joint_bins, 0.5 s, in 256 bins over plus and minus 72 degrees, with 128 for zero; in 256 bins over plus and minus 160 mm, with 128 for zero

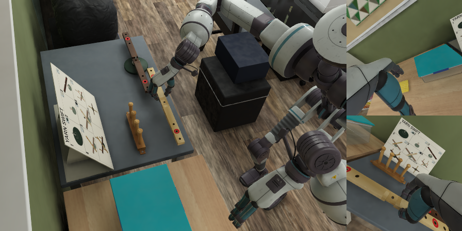R joints -5 90 36 129 56 -67 61, 611 -453 72, 0 -1 -100, 97 -26 0, 26, tips 21 35 153, 33 81 155, 9 80 154. L joints 110 41 -37 105 57 -110 41, 765 235 345, 0 0 -100, -100 0 0, 119, tips 22 14 152, 30 -130 154, 6 -130 154. Torso joints 332. Base. Camera 1218 364 1210, -40 -47 -78, -82 57 8

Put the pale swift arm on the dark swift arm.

136 115 136 115 153 131 72 23 128 127 129 128 128 128 128 128 128 128 128 128 128 128 128 128 255 128 128 128 128 128 128 128 128 128 128 128 128 128
